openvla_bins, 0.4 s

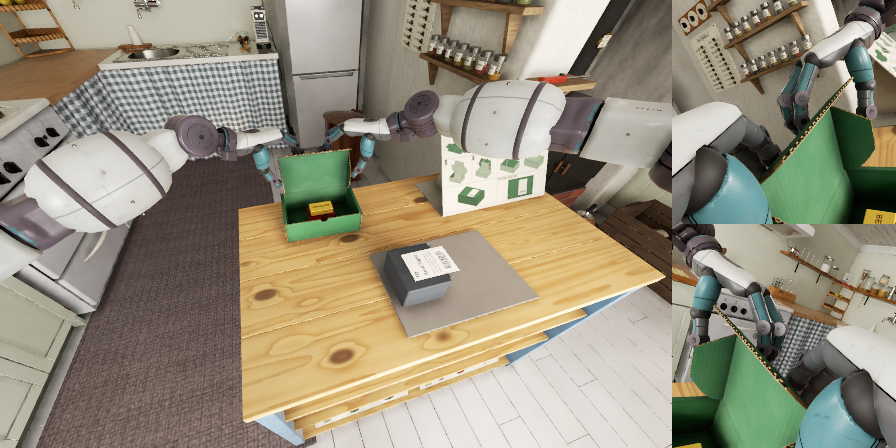R 14 -183 728, -45 63 64, -80 -60 3, 77, tips 20 9 153, 30 106 155, 5 107 154. L -136 -156 705, 38 51 77, -54 80 -26, 77, tips 20 -9 153, 30 -106 155, 6 -106 154. Base. Head -13 45. Camera 572, 0 -70 -71

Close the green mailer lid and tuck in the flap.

132 145 123 130 95 130 161 129 129 129 128 128 128 128 128 128 131 146 123 142 158 130 161 129 127 129 128 128 128 128 128 128 128 128 128 128 128
